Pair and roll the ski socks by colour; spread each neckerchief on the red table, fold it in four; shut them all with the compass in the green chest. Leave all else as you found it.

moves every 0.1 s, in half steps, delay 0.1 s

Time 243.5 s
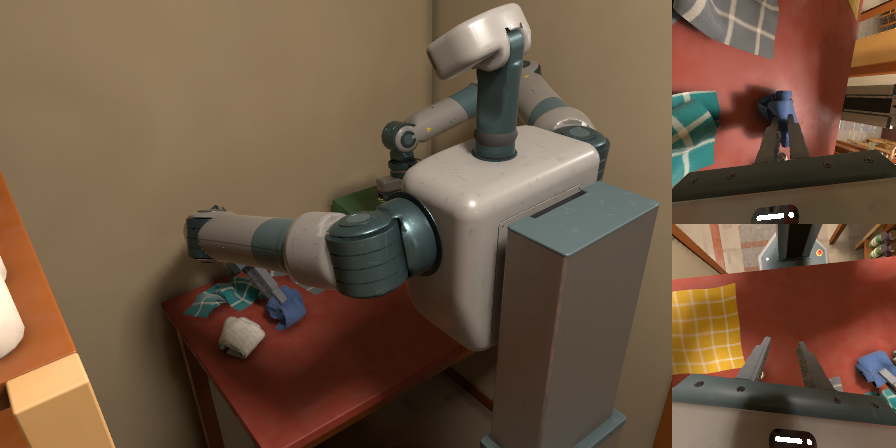C530 R533700568505598483405500468050e607617608 L449734558557575465564433461014e429649505

hold
hold
L496498501502500502500e518498510
L489500504503500505500e517494508
L486500507507500508500
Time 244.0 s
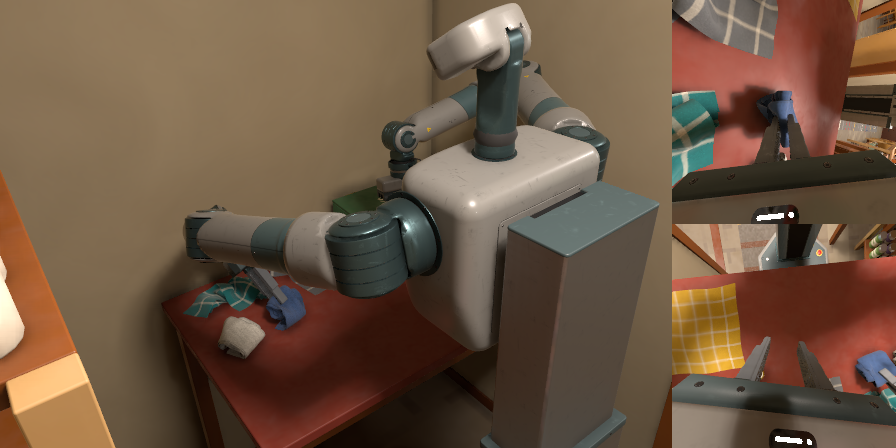C530 R533700568505598483405500468050e607617608 L449734558557575465564434461014e428649505

L487502505506500510510
L491498504506500510500
L494496501505500507508
L498496500505500507500
L498494498
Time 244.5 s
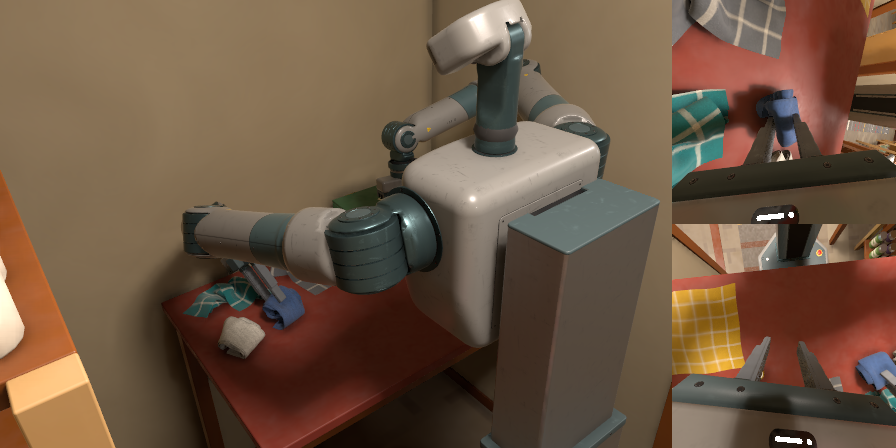C530 R533700568505598483405500468050e607616608 L446735560552579468568439459033e427646504

L496490501505500507500
L491486504506500510500
L486478509508500512500
L481472514509500514504
L481468512511500517500
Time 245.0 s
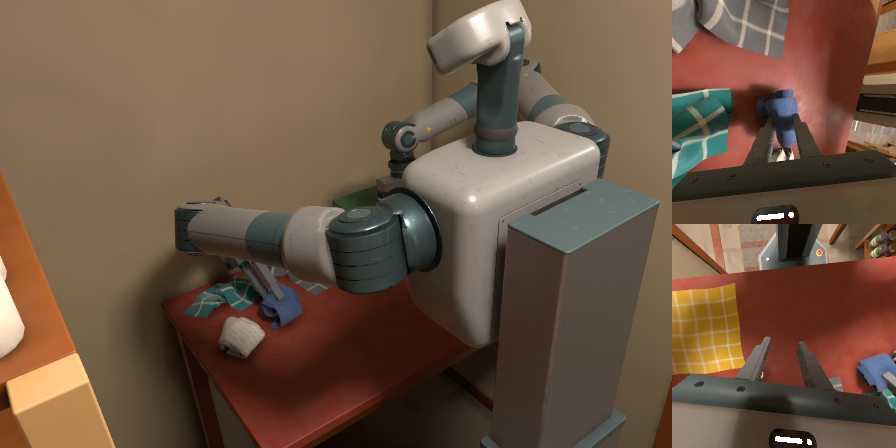C530 R533700568505598483405500468050e607616608 L445733560548583471571444457033e424642502

L483466511512500519504
L493462505514500521500
L498458500514500521506
L505454495515500524500
L508452491515500526503
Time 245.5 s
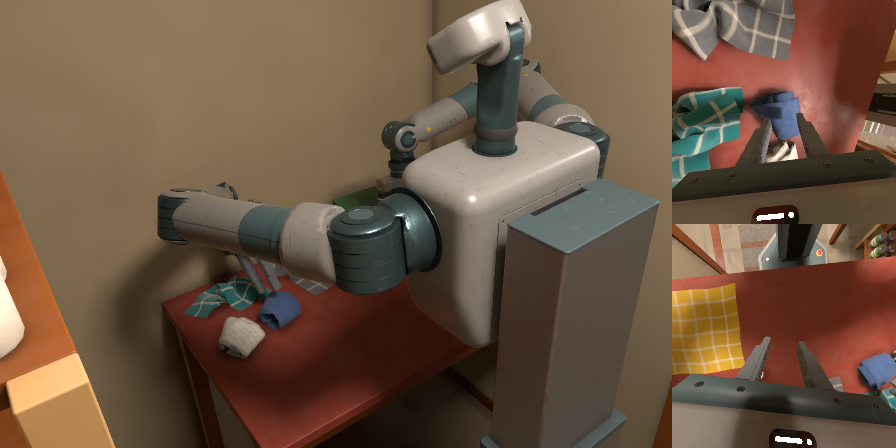C530 R533700568505598483405500468050e607616608 L442726563535591478578459453047e418632498

L512450492515500524500
L511452494514500521500
L513456499513502517500
L514458503511506515500
L521460509510514512500
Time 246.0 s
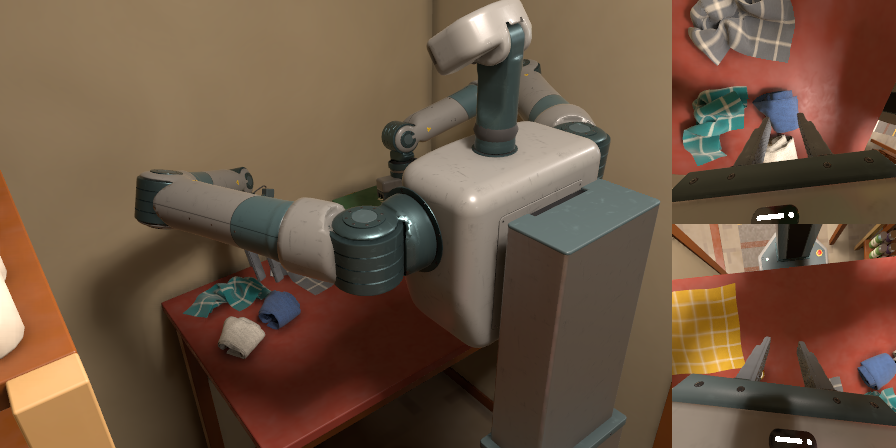C530 R533700568505598483405500468050e607616608 L443717562519597488583477449050e413620492

L528460514508522512500e517462524
L537462520506530511500
L542462523506536510500
L547464527507540508500
L551464529509544508500
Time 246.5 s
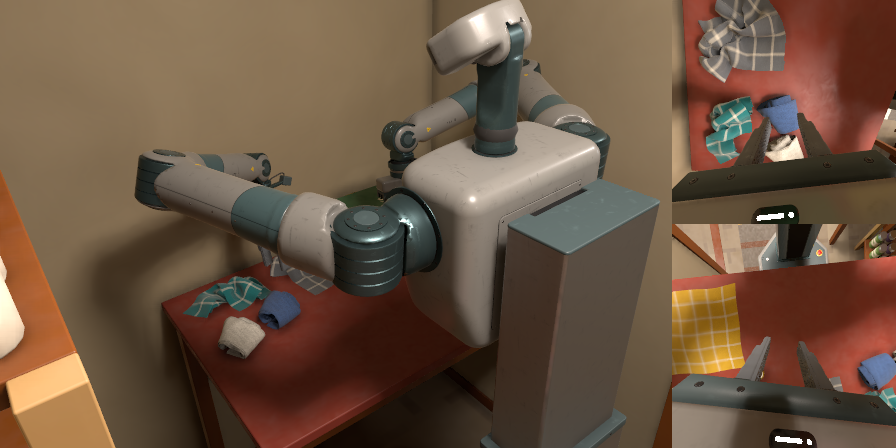C530 R533700568506598483405500468050e607616608 L449709566509599492576488436050e416612496

L553466530509546506500
L553468530509546506500
L553470530507546506500
L551472529507544504500
L547474529505542503500
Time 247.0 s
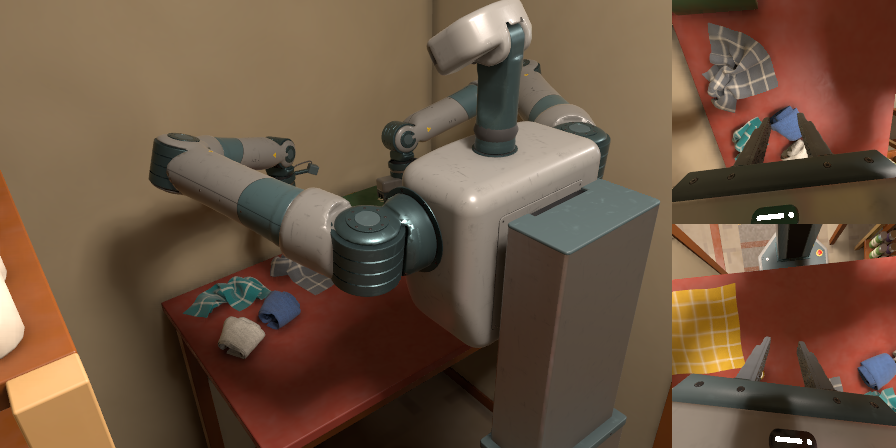C530 R533700568505598483405500468050e607616608 L458703571503600495555494416050e422607503

L542476525506538501500
L535478520506532501500
L527480516506526501500
L519486508504518501500
hold
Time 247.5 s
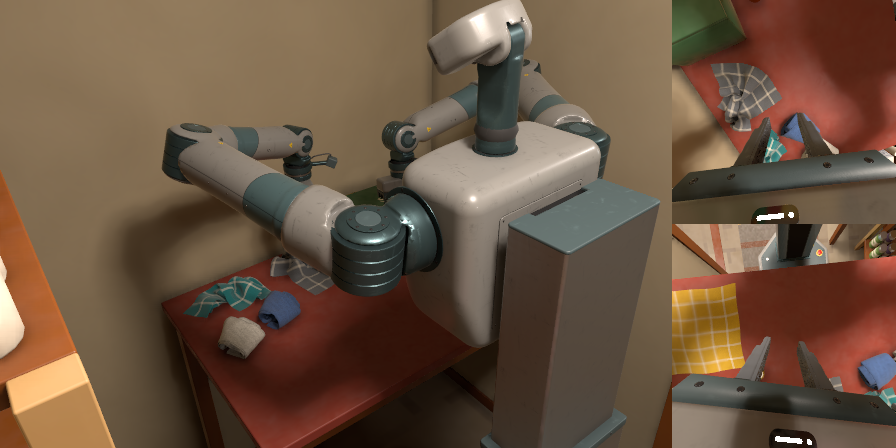C530 R533700568505598483405500468050e607616608 L468698578500600499528499404050e426605508

hold
L500498498
hold
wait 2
L500516500500506500497
L502534502500512500495
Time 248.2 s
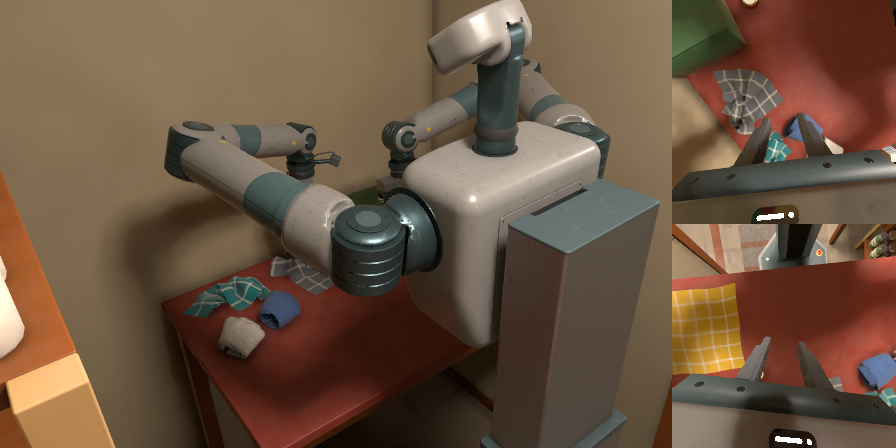C530 R533700568505598483405500468050e607616608 L469697578500600500524500403050e427605508

L503554505500518500500
L505562507500520500496e514544519
L506570510500524500500e516548520
L506574511502526500497e520550523
L504578509502526500500
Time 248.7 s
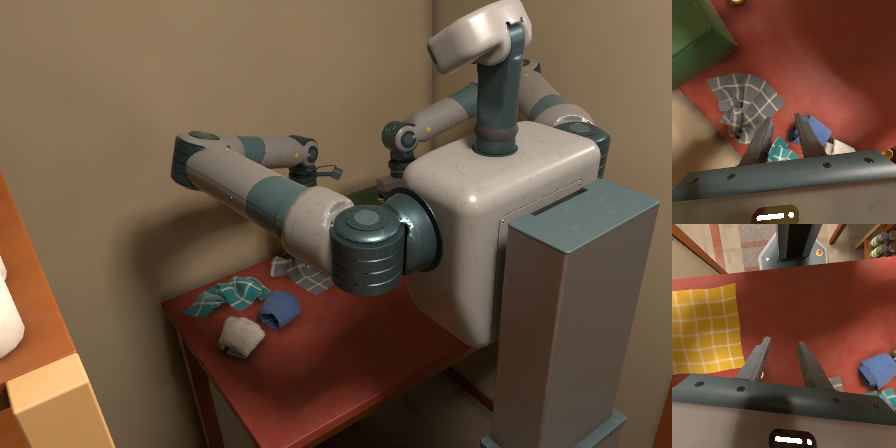C530 R533700568505598483405500468050e607616608 L469706580500600500514500401041e429612511

L504580509502526500497
L504576509500524500500
L505576507500522500500
L503568505500516500500
L502564502502512500500
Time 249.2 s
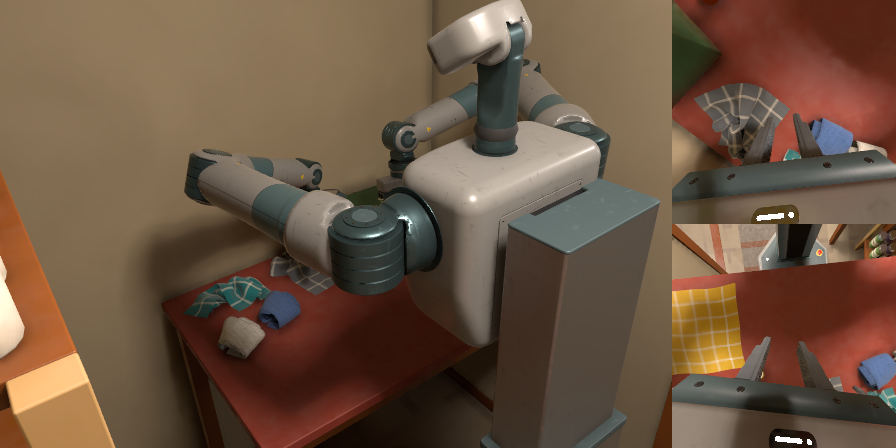C530 R533700568505598483405500468050e607616608 L471724583500600499494499400035e432622514

L502556500
L500550498
L498546498
L498542498
L501538496
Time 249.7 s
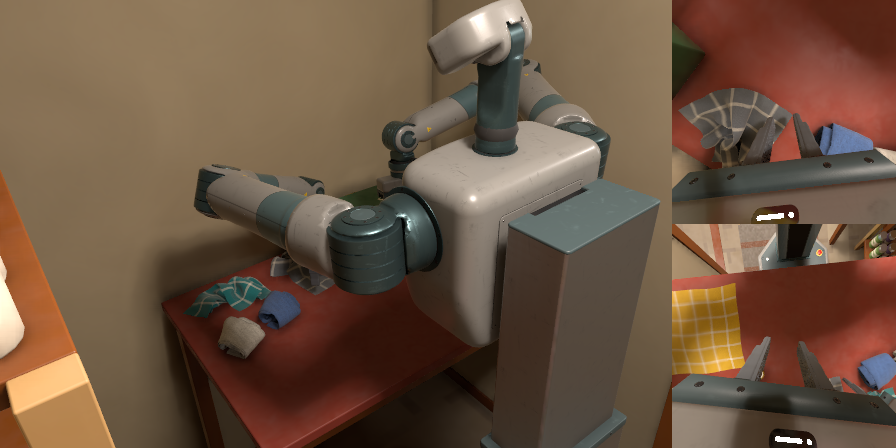C530 R533700568505598483405500468050e607616608 L471735583500600500489500401035e435631516

L501532496
L500524498
L500520498
L500516498
L498512498
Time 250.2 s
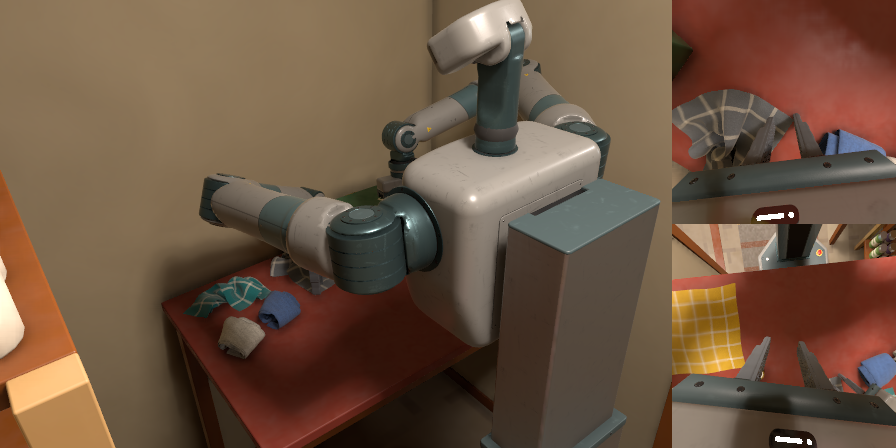C530 R533700568505598483405500468050e607616608 L471743583500600500489500401035e436636516

hold
hold
L501500496500500500497
hold
hold
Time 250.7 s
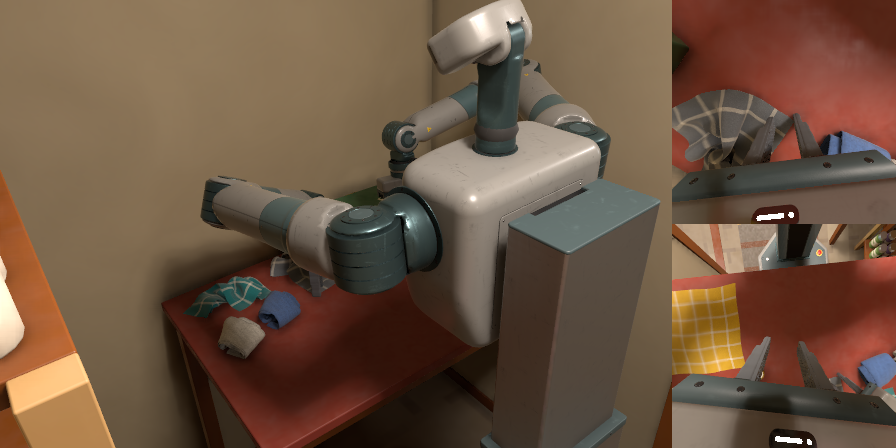C530 R533700568505598483405500468050e607616608 L471745583500600500489500401035e437637516

hold
hold
L500498500500500500497
L501498504500500500495
L501498506
L502500509500500500496
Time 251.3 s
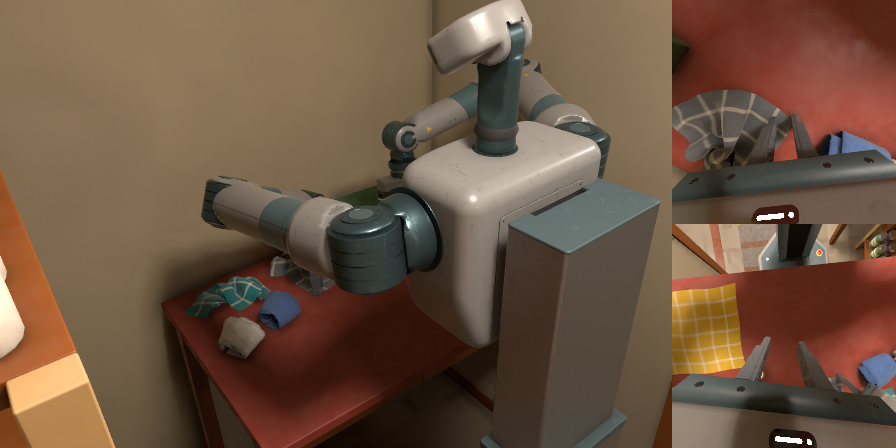C530 R533700568505598483405500468050e607616608 L471745584500600500489500401027e437637516

L501500506
L501498506500500500495
hold
L500498502500500500496
L500500502
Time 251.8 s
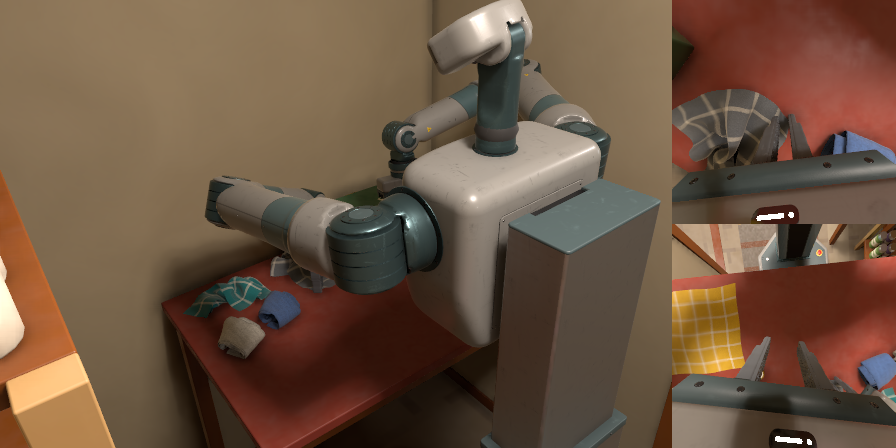C530 R533700568505598483405500468050e607616608 L471745585500600500489500401018e438637517

L502500502502500500496
L501498504
hold
hold
L500500500500500500500
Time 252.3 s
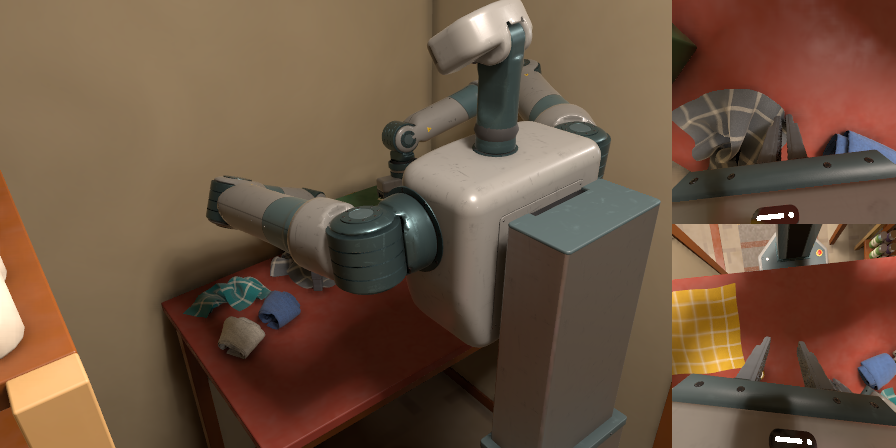C530 R533700568505598483405500468050e607616608 L471745586500600500489500401009e439638518

L500500498500500500497
hold
L500498498500500500505
L500498498500500500495
L500498500
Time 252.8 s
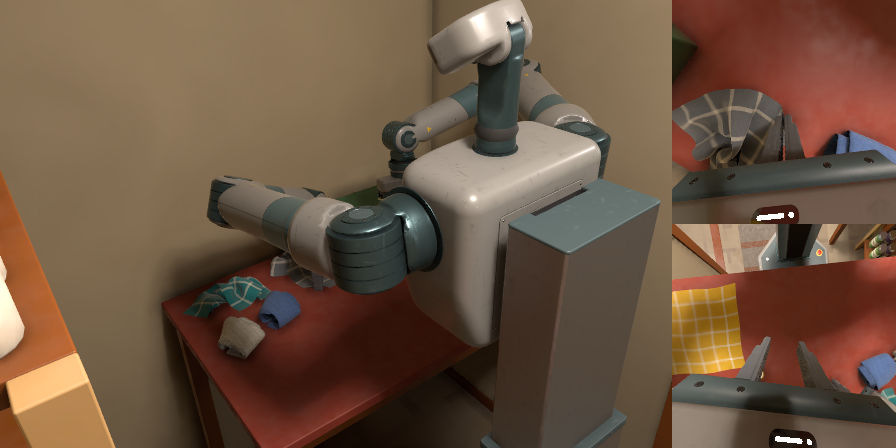C530 R533700568505598483405500468050e607616608 L471745587500600500489500401003e439638518

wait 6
L498500498
hold
hold
L500488492
L503476488
L506468483
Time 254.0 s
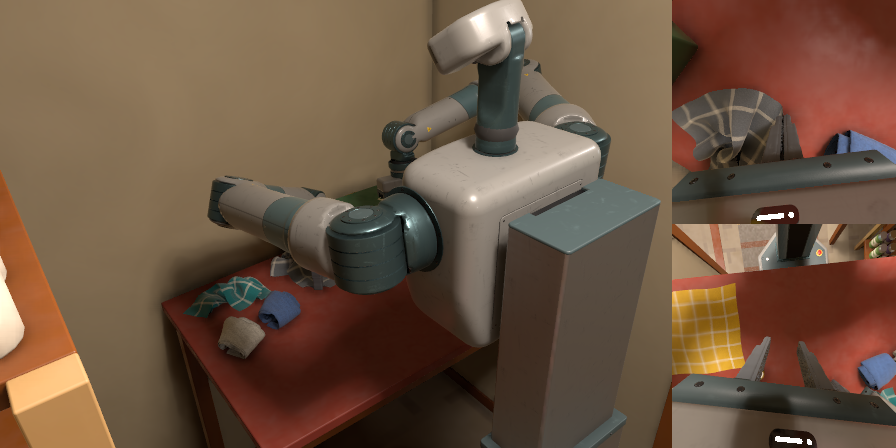C530 R533700568505598483405500468050e607616608 L471745587500600500489500401002e439638518

L509468477
L511476470
L514486462e487482493
L519494451
L525496442500502500500
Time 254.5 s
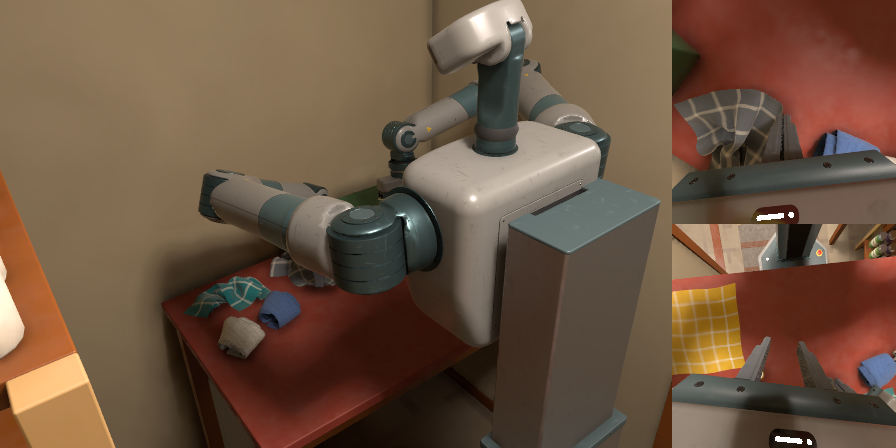C530 R533700568505598483405500468050e607616608 L473740583499600500489500401002e436633516

L529496433
L533496423500504500500
R496500499 L537496416498504500500
R491502504502498500500 L538496410498504500500
R483506513504496501500 L541496406498504498500
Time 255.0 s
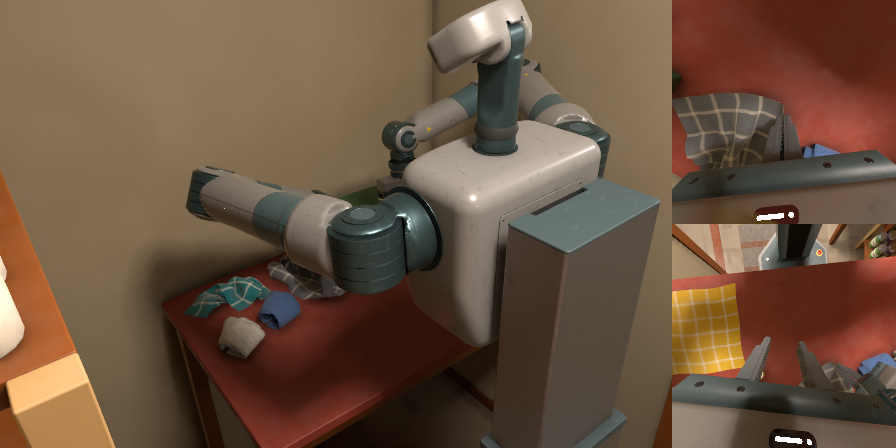C530 R533700568505598483405500468050e607616608 L479739569499600501487501401002e431630512

R475510521504496501497 L541498405498506498500
R465514527505494503500 L541498405e486498487
R458518534505494503496 L541498406498504500500
R450520540507492504500 L540498410500504500500
R447522546509492504497 L537498412498504500500
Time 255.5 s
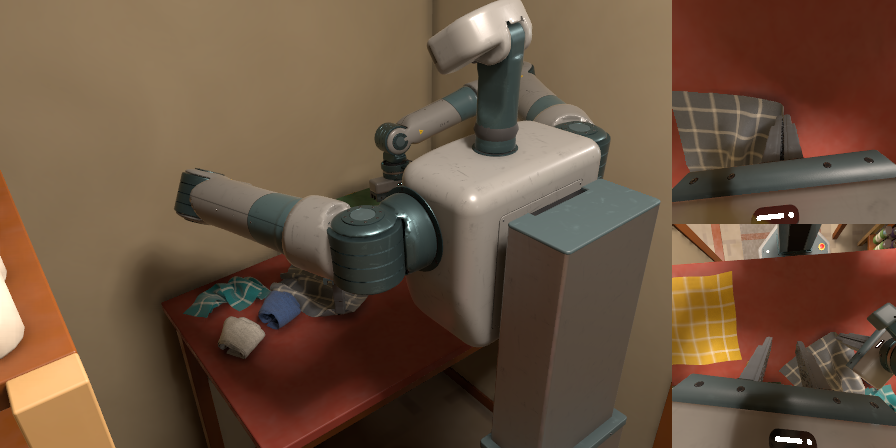C530 R528703573505599486406499465044e603617608 L487739551500600501484500401002e427629509

R442524549509492504500 L534498419498504500500
R440524550509492504500 L532498427498504500500
R438526550509492504500e447508497 L528498437500504500500
R440526552511490504495e450510495 L522500447e500510498
R440524550511490506500e454514494 L514500464
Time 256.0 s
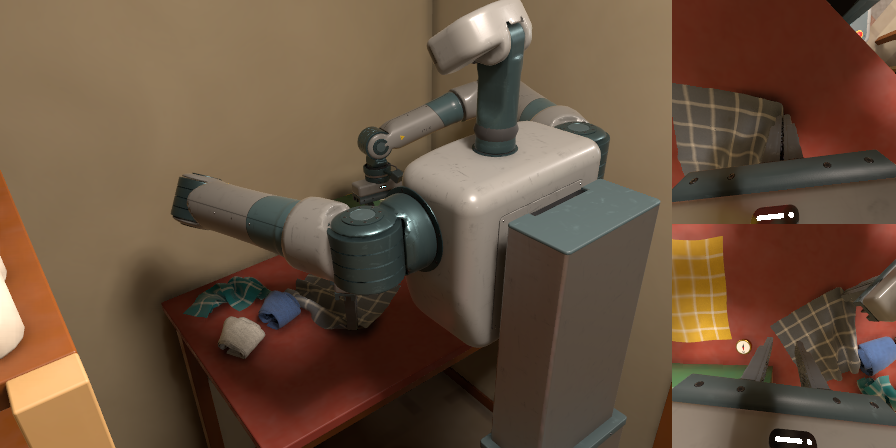C530 R517708582504599490408499460041e594620608 L494739536500600500482500402002e426631507

R444522549509492504500e454516494
R449522544509492504500e457516493
R455522539507492504500e460516493 L503500497
R460516534507494504500
R468514526505496503497
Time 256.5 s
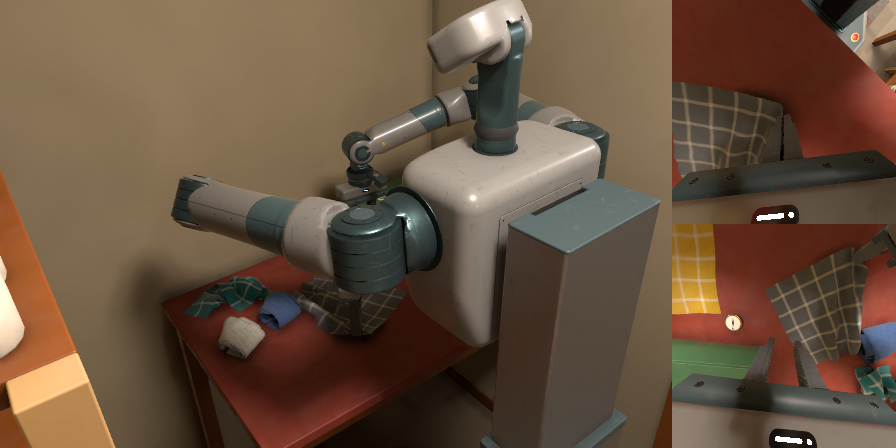C530 R505713592501600497411500454036e585622607 L496739531500600500481500402002e426631507

R480508516
hold
hold
hold
hold
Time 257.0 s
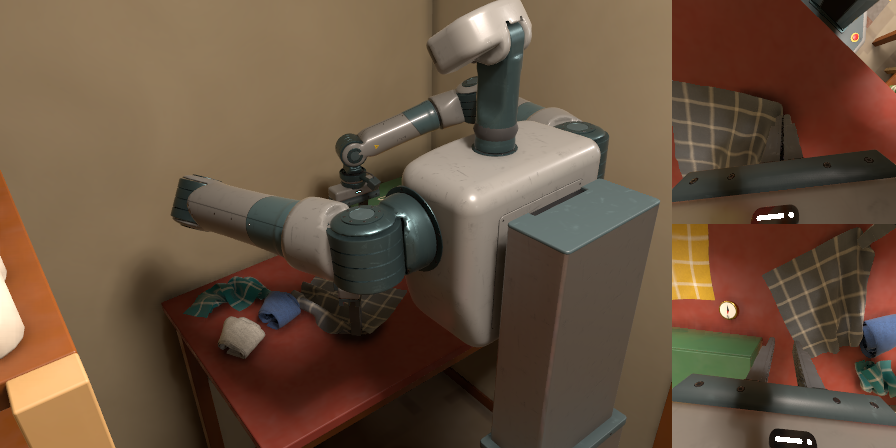C530 R500715597500600499412500452033e581624606 L496739531500600500481500402002e426631507

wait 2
R515506487500502500500
R530518476500506500500
R547530463500512500500
R557536455502514500500
R564540450500516500500
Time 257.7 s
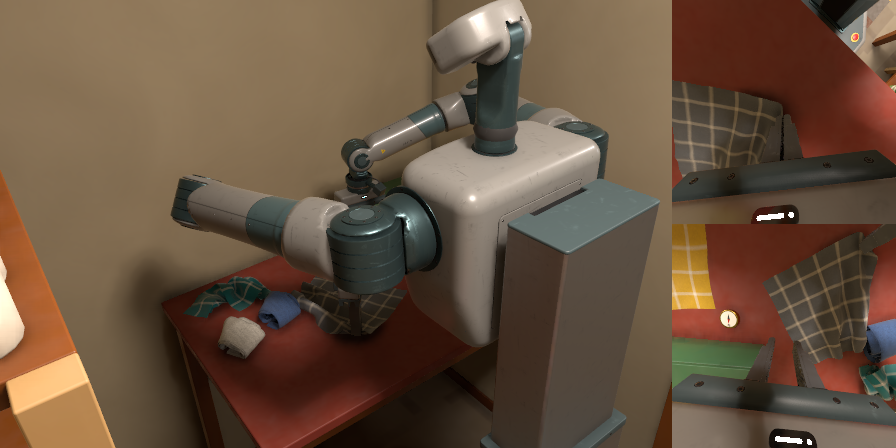C530 R505719593500600500410500456033e584625607 L496739531500600500481500402002e426631507

R567542447500516500500
R567544445500518500500
R567542445500518500500
R565542446500516500500e537526500
R559538453500514500500
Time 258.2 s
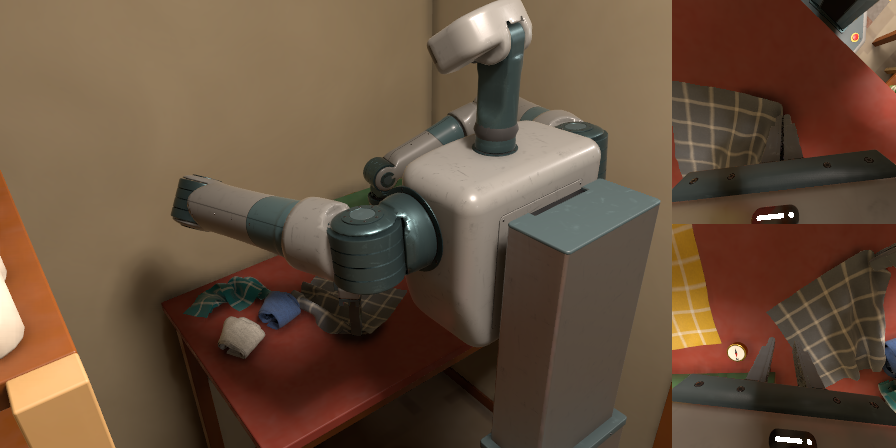C530 R518728583499600500406499467033e594630607 L496739531500600500481500402002e426631507

R552532458498512500500
R542526466498510498500
R527516477
R513508486500504500500
R503502495500502500500
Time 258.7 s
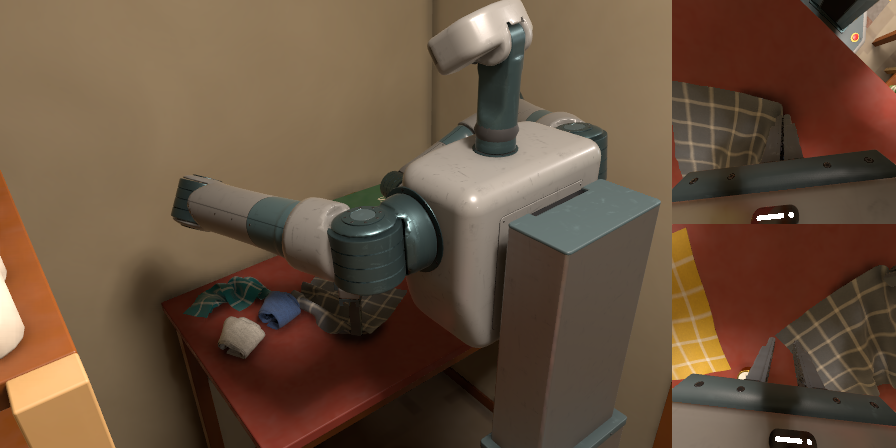C530 R527734576500600500404500474033e600635607 L496739531500600500481500402002e426631507

hold
R500498498
hold
R500502498
R500512498
R500524498
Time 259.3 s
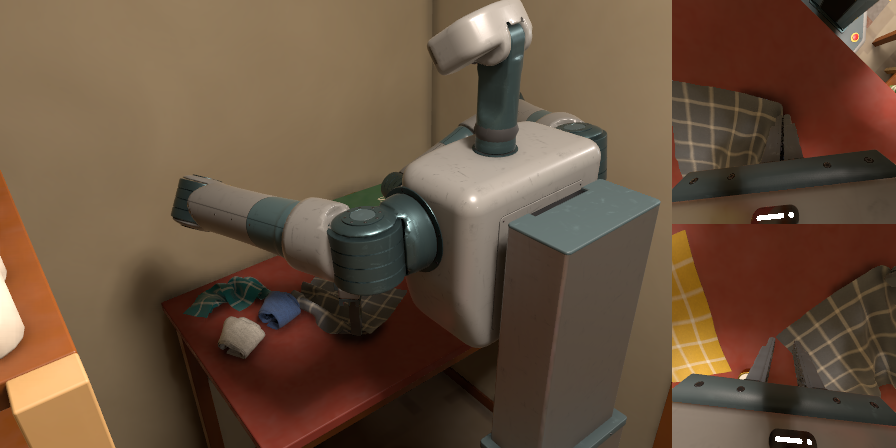C530 R528734576500600500403500474033e600635607 L496739531500600500481500402002e426631507

R500534498
R500536498
R500536498
R501530496
R500524498
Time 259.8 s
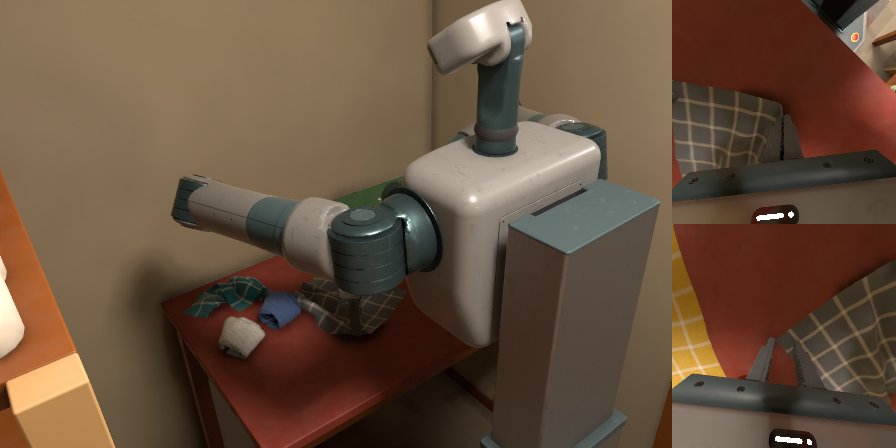C530 R528741576500600500403500474033e599639606 L496739531500600500481500402002e426631507

R500518498
R500514498
R500510498
hold
hold
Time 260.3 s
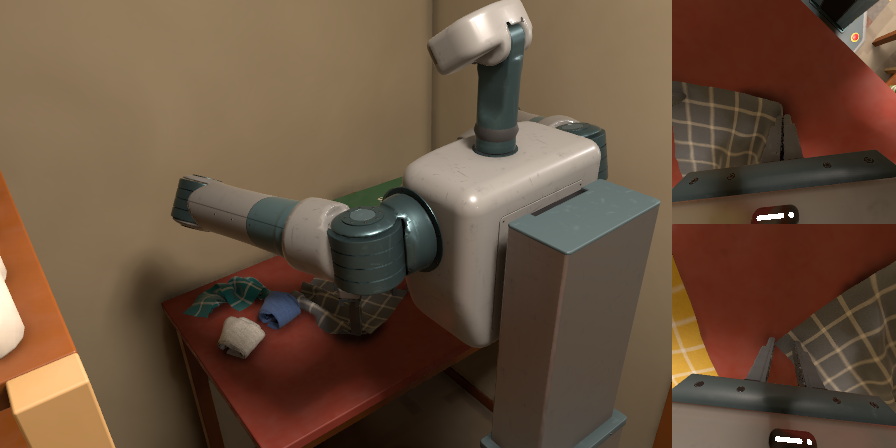C530 R528745576500600500403500474033e599642606 L496739531500600500481500402002e426631507

R497500497500500500497
R495500497500500500493
R491500496
R491500496500500500496
R491500494
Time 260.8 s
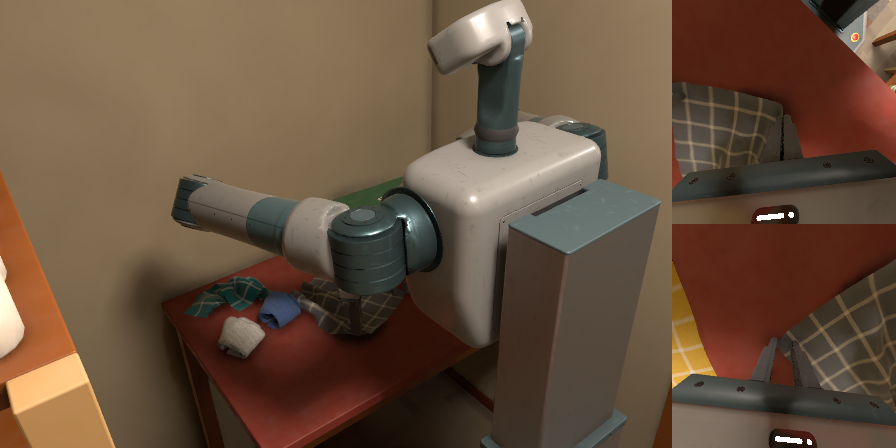C530 R527745576500600500403500474022e598642606 L496739531500600500481500402002e426631507

R493500494500500500496
hold
R495500497500500500495
R495500497
R495500497500500500496
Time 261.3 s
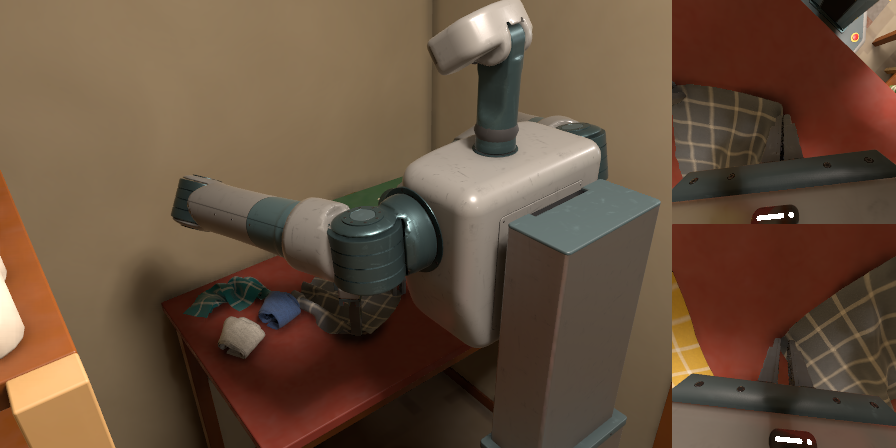C530 R525745575500600500403500474013e597643606 L496739531500600500481500402002e426631507

R495500497
R495500497
hold
hold
hold
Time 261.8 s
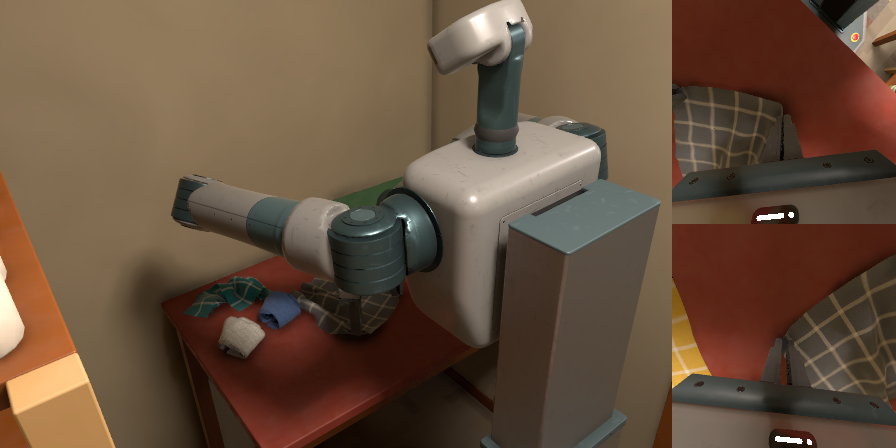C530 R524745575500600500403500474009e596643605 L496739531500600500481500402002e426631507

R500500498500500500497
hold
hold
R500500498500500500505
R500500498500500500495
R498500498
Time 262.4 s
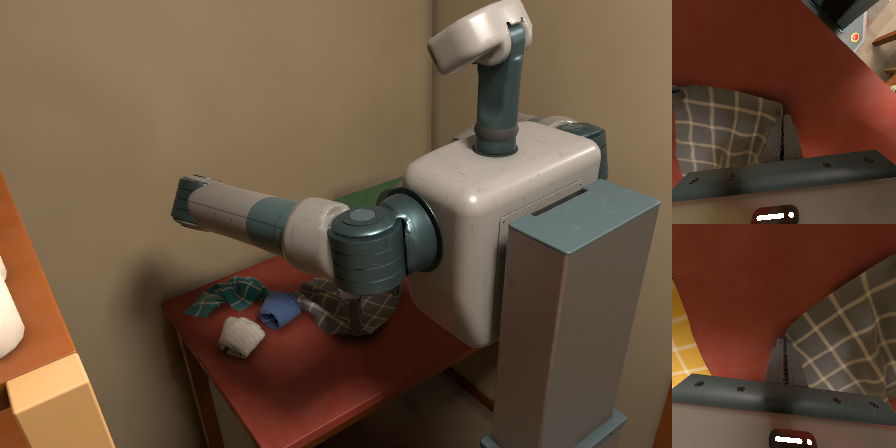C530 R524745575500600500403500474005e596643605 L496739531500600500481500402002e426631507

hold
hold
hold
hold
R500494498500500500510
R500488498500500500512
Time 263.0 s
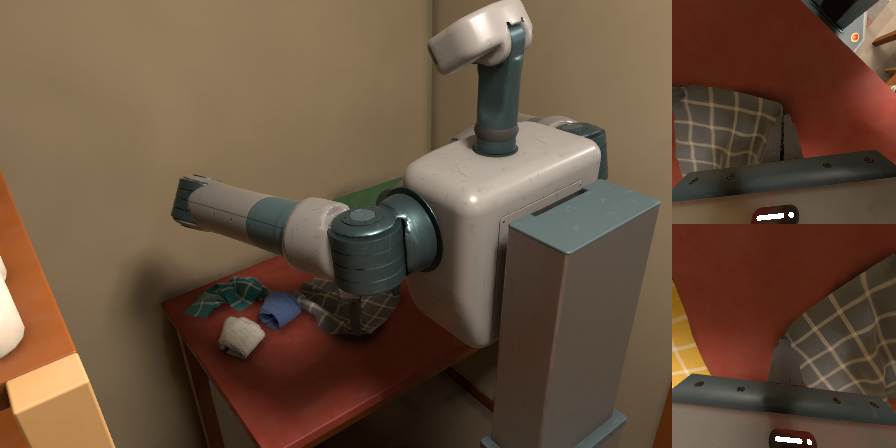C530 R524745575500600499403500474000e595643605 L496739531500600500481500402002e426631507

R500480498
R500476498502500500518
R502472498
R506474499500500500516
R508474500
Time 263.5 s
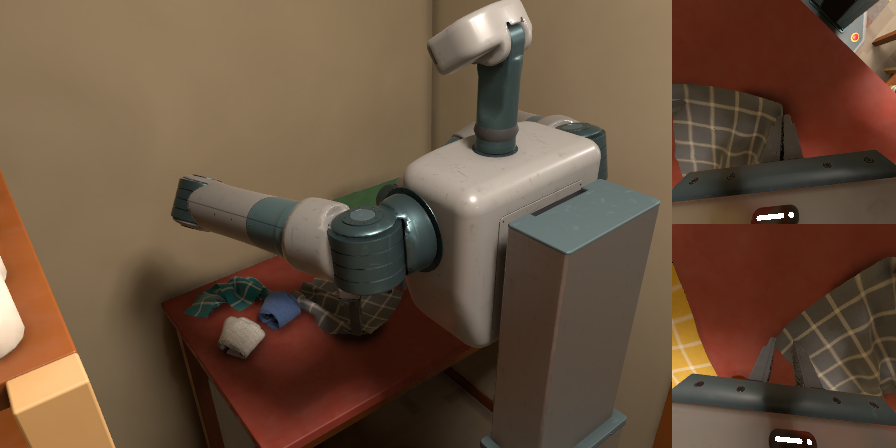C530 R524741575500600500403500474044e596641606 L496739531500600500481500402002e426631507

R510478500
R506484499
hold
hold
hold
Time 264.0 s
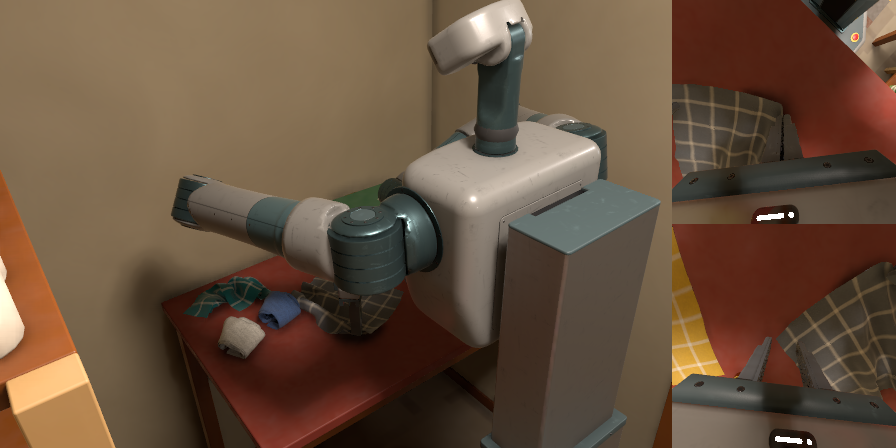C530 R525738575500600499403500474046e598638606 L496739531500600500481500402002e426631507

R502508498500500502500
R504518499e504506499
R506526499499500504500
R504528499
R502526498
R500522498
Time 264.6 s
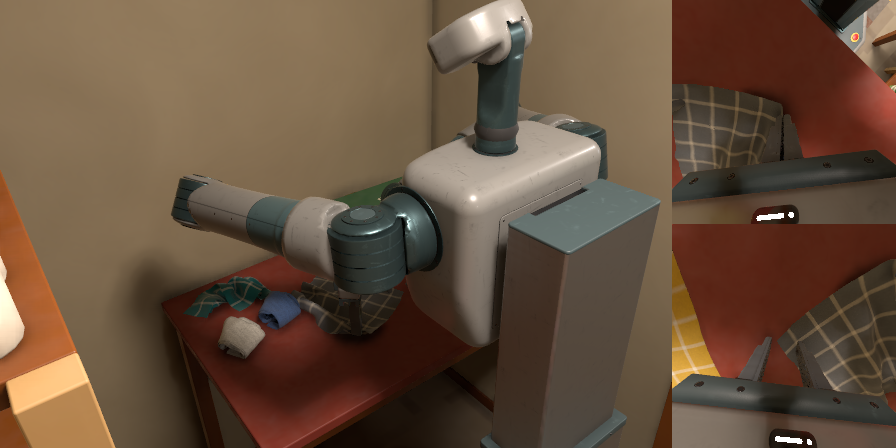C530 R526741576498600499403498474046e599640606 L496739531500600500481500402002e426631507

R500516498
R500512498
hold
hold
hold
R497502495500500502496
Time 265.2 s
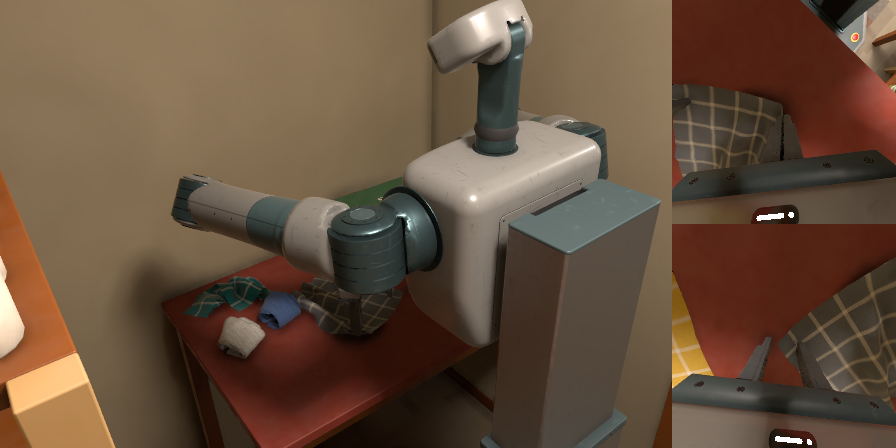C530 R526745576498600499403498474046e599642606 L496739531500600500481500402002e426631507

R495502495500500502493
R491502494
R489502494500500500493
R487502493
R489502496500500500494
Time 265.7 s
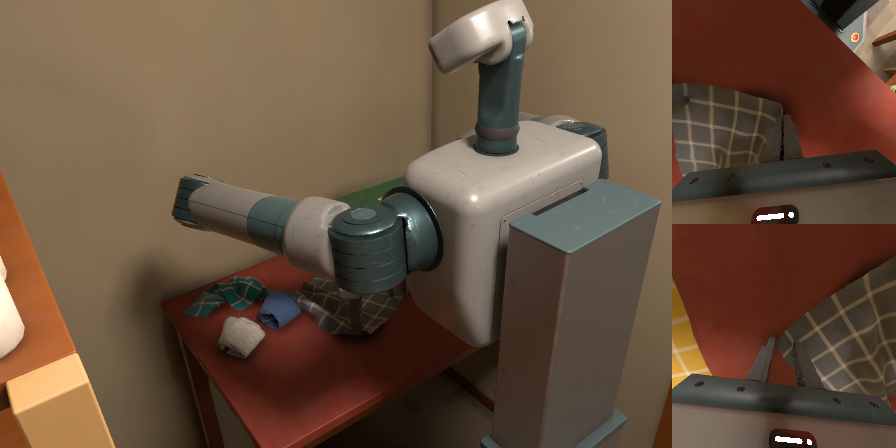C530 R525745575498600499403497474033e598642605 L496739531500600500481500402002e426631507

R493502496
R493502496500500500494
R493502494
R493502494500500500494
R493502494
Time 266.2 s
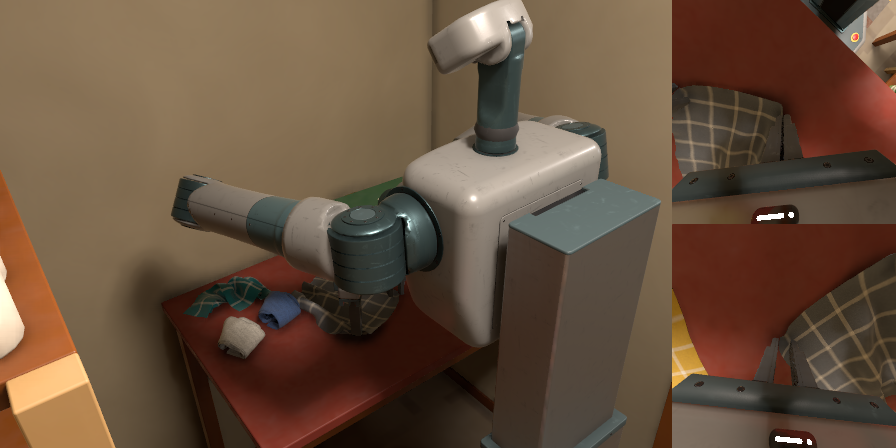C530 R524745575497600499403497474021e596643605 L496739531500600500481500402002e426631507

R493502494500500500495
R493502494
R495502495
hold
hold
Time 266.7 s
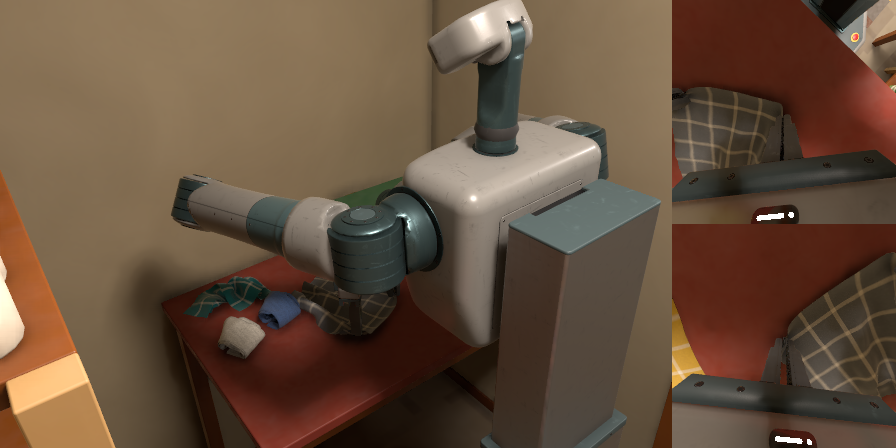C530 R522745575497600499403497474009e595643605 L496739531500600500481500402002e426631507

R498502498500500500497
hold
R498502498500500500495
hold
hold
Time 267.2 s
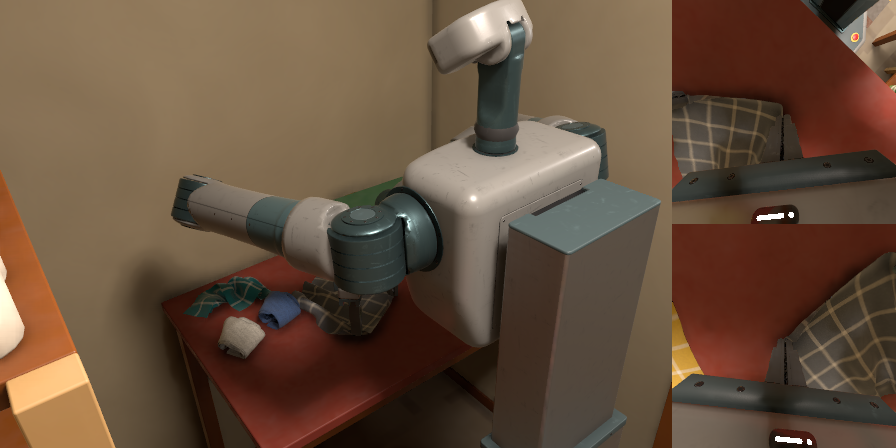C530 R522745574497600499403497474002e595643605 L496739531500600500481500402002e426631507

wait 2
R503488497500504500500 L496490501
R505472497500506498500 L489478502
R509452498500510498500 L485468505
R509440498500512498500 L481462504
R511434498500514498500 L479458504
R511436496501514496500 L479458504
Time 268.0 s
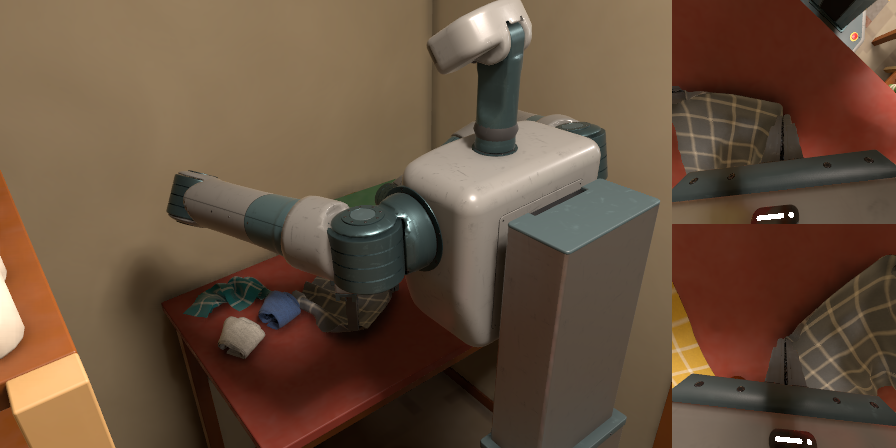C530 R522739574498600500402498479002e596640606 L494735532500600500481500402002e424628506

R511442498501514496500 L483462504
R509454498e503466507 L487470505
R507470497500508498500e501478504 L491480502
hold
L498496498
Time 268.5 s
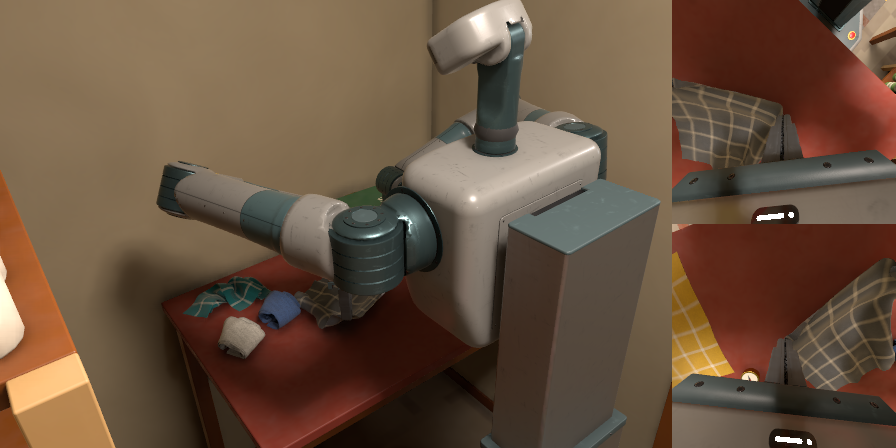C530 R524728574499600500401499487002e598633607 L491728533500600500481500402002e421622503

R500496498500500500500
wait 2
R500494498 L500494498
R500484498e498486500 L500482498e502480502
R500464498e498468500 L500464498e502462502
R500446498e498450500 L500446498e502444502
